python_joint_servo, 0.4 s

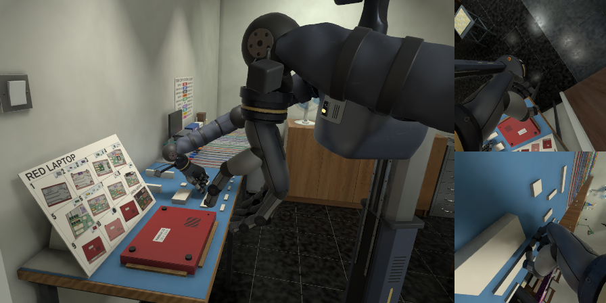R joints 55 32 -78 45 70 -106 98, 453 -347 16, -60 41 -69, -25 -91 -32, 5, tips 18 32 106, 18 60 108, 7 44 65, -9 41 57, -21 40 52. L joints 74 80 -62 118 92 -99 -157, 444 380 331, 62 -16 -77, 74 -21 64, 31, tips 15 -24 124, 21 -70 125, 4 -69 125, -12 -69 122, -28 -72 110. Torso joints 798. Base. Camera 484 724 522, -11 -95 -29, -99 10 4
right.servo_j([0.961, 0.551, -1.361, 0.789, 1.215, -1.857, 1.719])
right.gripper.move(0.005)
right.move_thumb(0.018, 0.032, 0.106)
right.move_index(0.018, 0.060, 0.108)
right.move_middle(0.007, 0.044, 0.065)
right.move_ring(-0.009, 0.041, 0.057)
right.move_little(-0.021, 0.040, 0.052)
left.servo_j([1.287, 1.396, -1.086, 2.066, 1.597, -1.729, -2.748])
left.gripper.move(0.031)
left.move_thumb(0.015, -0.024, 0.124)
left.move_index(0.021, -0.070, 0.125)
left.move_middle(0.004, -0.069, 0.125)
left.move_ring(-0.012, -0.069, 0.122)
left.move_little(-0.028, -0.072, 0.110)
torso.move(0.798)
base.move(0.000, 0.000, 0.000)

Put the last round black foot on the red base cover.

right.servo_j([0.966, 0.666, -1.377, 1.310, 1.108, -1.873, 2.055])
right.gripper.move(0.002)
right.move_thumb(0.018, 0.034, 0.105)
right.move_index(0.019, 0.057, 0.106)
right.move_ring(-0.010, 0.043, 0.057)
right.move_little(-0.022, 0.041, 0.053)
left.servo_j([1.286, 1.396, -1.087, 2.065, 1.597, -1.728, -2.749])
left.move_ring(-0.013, -0.069, 0.122)
left.move_little(-0.028, -0.071, 0.109)
